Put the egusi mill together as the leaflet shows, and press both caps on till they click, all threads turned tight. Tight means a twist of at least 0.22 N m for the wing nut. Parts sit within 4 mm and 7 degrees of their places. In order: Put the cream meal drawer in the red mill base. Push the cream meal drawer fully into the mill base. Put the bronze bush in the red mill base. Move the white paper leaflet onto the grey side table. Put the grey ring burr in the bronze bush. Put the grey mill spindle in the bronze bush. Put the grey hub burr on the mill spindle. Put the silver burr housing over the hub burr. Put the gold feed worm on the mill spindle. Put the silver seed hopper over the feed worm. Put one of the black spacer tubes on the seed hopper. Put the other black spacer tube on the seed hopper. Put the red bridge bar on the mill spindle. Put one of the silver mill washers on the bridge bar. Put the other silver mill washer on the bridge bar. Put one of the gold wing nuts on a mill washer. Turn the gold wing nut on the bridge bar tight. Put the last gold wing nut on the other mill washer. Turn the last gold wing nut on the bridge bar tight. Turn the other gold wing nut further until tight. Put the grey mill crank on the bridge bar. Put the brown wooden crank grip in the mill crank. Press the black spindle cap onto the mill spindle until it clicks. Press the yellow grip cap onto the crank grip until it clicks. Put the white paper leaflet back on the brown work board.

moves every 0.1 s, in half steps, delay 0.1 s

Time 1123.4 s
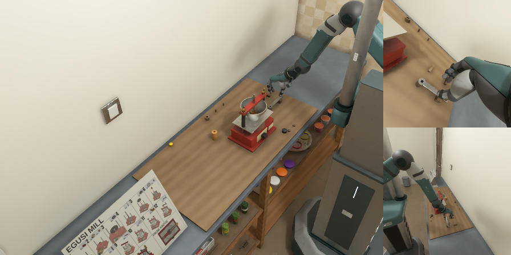C546 R578822613500600500428500570032t515523625i524571625m506570625e632691566

R499498498
hold
hold
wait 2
R500520500
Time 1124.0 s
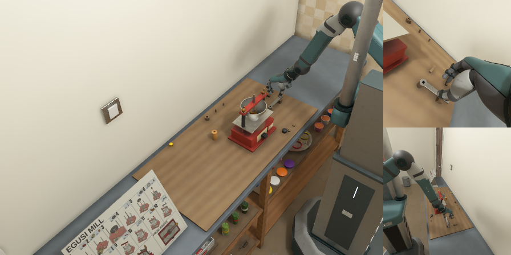C546 R578821613500600500428500570032t515523625i524571625m506570625e632691566

R499542498499500498500
R499554498
R500554500500500500500
R500546500
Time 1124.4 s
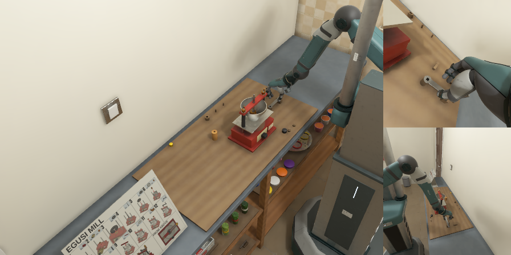C546 R578831613501600499428501570032t515523625i524571625m506570625e628699570

R500536500
R500520500
hold
hold
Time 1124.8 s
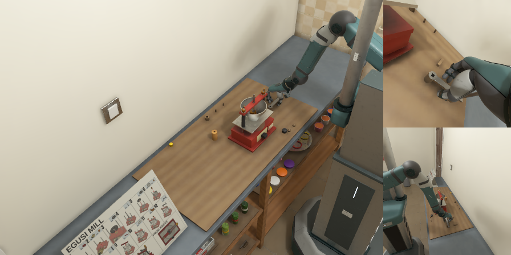C546 R578836613500600500428501570032t515523625i524571625m506570625e626703571

Rt500506500i500496501m500496501
hold
Rt500506500i500495500m500495500
Rt500505500i500493500m500494500
Rt500505500i500493500m500494500
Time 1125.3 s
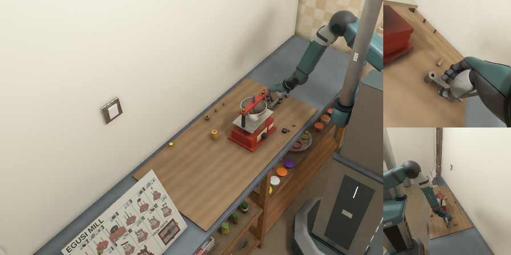C546 R578836613500600500428501570021t515529625i524566626m506565626e626703571

Rt500505500i500494500m500495500
Rt500505500i499493500m500494500
Rt500502499i499497499m500498499
Rt501511496i499494497m500495497
